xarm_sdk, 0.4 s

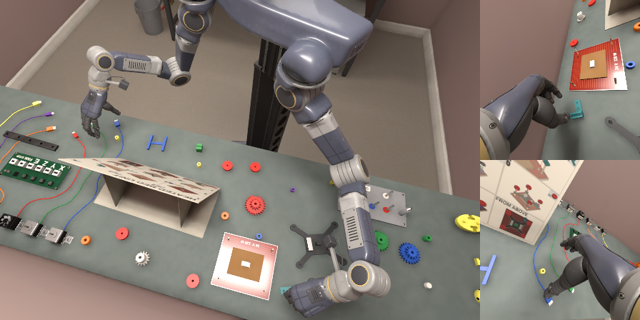R 489 -290 115, 0 0 -100, 95 31 0, 96, tips 15 -12 123, 21 106 124, 4 106 125, -13 107 122, -28 104 102. L 389 569 97, 0 -1 -100, -91 41 0, 22, tips 15 -21 125, 15 -72 126, 6 -44 74, -10 -40 67, -21 -39 59. Base. Camera 539 448 921, -34 -32 -88, -73 68 3
right.set_servo_cartesian([489.3, -289.7, 114.6, -179.9, -0.2, 108.2])
right.set_gripper_position(850)
right.move_thumb(14.9, -12.0, 123.1)
right.move_index(21.1, 105.7, 124.2)
right.move_middle(3.9, 106.3, 125.3)
right.move_ring(-12.5, 106.7, 121.6)
right.move_little(-28.1, 104.4, 102.2)
left.set_servo_cartesian([389.4, 569.3, 96.5, -179.7, -0.2, -114.4])
left.set_gripper_position(199)
left.move_thumb(14.9, -20.5, 124.5)
left.move_index(15.3, -72.2, 125.7)
left.move_middle(5.9, -43.8, 73.8)
left.move_ring(-9.8, -40.1, 66.5)
left.move_little(-21.0, -38.9, 59.3)
base.move(0.0, 0.0, 0.0)

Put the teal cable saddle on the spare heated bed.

right.set_servo_cartesian([489.1, -289.4, 114.3, -180.1, 0.2, 108.2])
left.set_servo_cartesian([384.4, 588.4, 58.1, -179.7, -0.1, -127.9])
left.move_thumb(14.8, -20.6, 124.6)
left.move_index(15.0, -72.3, 125.7)
left.move_middle(5.9, -43.9, 73.9)
left.move_ring(-9.8, -40.4, 66.9)
left.move_little(-21.2, -38.9, 58.8)
